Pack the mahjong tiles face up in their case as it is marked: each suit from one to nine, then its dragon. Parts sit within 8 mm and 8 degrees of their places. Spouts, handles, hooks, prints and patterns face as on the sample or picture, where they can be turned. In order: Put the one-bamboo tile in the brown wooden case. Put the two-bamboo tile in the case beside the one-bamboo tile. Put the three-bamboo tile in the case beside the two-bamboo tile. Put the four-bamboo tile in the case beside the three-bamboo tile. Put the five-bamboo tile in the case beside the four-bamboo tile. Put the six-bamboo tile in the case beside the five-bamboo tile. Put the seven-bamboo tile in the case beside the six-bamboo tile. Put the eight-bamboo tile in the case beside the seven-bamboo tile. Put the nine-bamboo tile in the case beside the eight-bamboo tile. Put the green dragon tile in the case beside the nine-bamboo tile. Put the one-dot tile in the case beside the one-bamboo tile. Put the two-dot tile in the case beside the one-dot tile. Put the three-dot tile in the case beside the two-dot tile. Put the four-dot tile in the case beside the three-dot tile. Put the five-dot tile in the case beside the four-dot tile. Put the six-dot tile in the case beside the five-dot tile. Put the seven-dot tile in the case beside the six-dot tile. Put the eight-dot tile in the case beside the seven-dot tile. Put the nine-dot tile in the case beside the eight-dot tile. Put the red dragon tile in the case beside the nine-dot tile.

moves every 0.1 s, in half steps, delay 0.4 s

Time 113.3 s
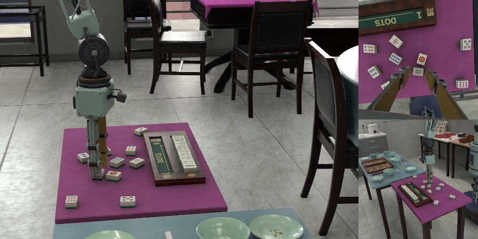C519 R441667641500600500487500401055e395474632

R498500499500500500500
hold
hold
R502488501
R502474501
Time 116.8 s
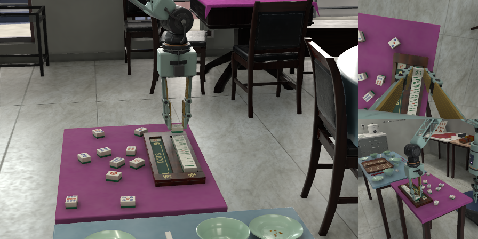C519 R497659709500600500599500514037e405513668

R500520500
R500516500
R500508500
R500506500
hold
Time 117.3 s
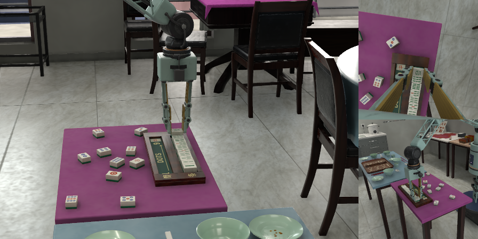C519 R497663709500600500599500514037e406516668

hold
R500500500500500500517
hold
hold
hold
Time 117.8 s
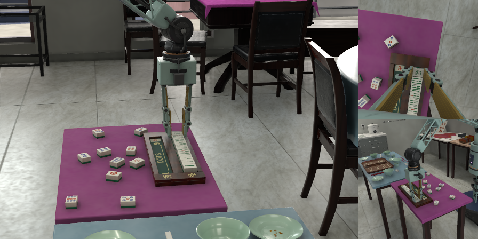C519 R497666709500600500599500514037e407517669

hold
R500494500
R498484499
R495476492500502500500
R490472482500504500500
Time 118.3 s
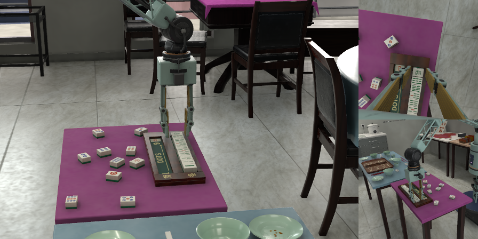C519 R497666709500600500599500514055e407517669

R478480463500508500500
R462488442500512500500
R452494425502514501500
R446496414501514503500
R444498411498514503500
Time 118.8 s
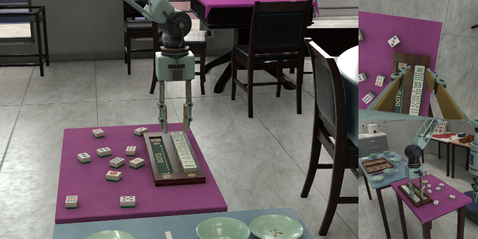C519 R496661706500600500599500512055e405512667

R441500411498514503500
R441500411498514503500
R442498410498514503500
R442500410498514503500
R442500410498514503500
